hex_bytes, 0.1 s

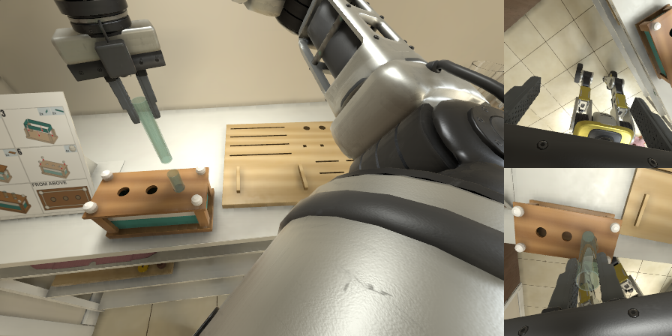R -183 188 296, 0 100 0, 89 0 46, 22. L -358 75 5, 0 100 0, 65 0 76, 110. Base. Head -49 48. Camera 1329, 0 74 67, 100 0 0

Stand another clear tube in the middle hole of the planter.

7DB71886C800800800FF3800800800800800800000800800800800800
